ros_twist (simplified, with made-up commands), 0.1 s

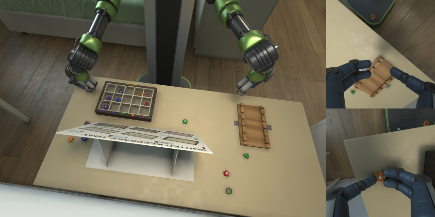R 342 -344 1, -1 -1 -100, 7 100 -1, 12, tips 0 -16 129, 12 14 131, -12 12 131. L 322 379 110, 0 0 -100, -54 84 0, 36, tips 0 27 130, 12 -26 131, -12 -26 131. Base. Camera 797 56 730, -48 -3 -88, -11 99 3

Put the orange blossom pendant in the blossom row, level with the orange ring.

right_twist: {linear: {x: 0.000, y: 0.000, z: 0.000}, angular: {x: 0.00, y: 0.00, z: 0.00}}
right_gripper: {position: 0.000}
right_thumb: {thumb_x: 0.000, thumb_y: 0.000, thumb_z: 0.000}
right_index: {index_x: 0.000, index_y: 0.000, index_z: 0.000}
right_middle: {middle_x: 0.000, middle_y: 0.000, middle_z: 0.000}
left_twist: {linear: {x: 0.000, y: 0.000, z: 0.000}, angular: {x: 0.00, y: 0.00, z: 0.00}}
left_gripper: {position: 0.036}
left_thumb: {thumb_x: 0.000, thumb_y: 0.000, thumb_z: 0.000}
left_index: {index_x: 0.000, index_y: 0.000, index_z: 0.000}
left_middle: {middle_x: 0.000, middle_y: 0.000, middle_z: 0.000}
cmd_vel: {linear: {x: 0.000, y: 0.000}, angular: {z: 0.00}}
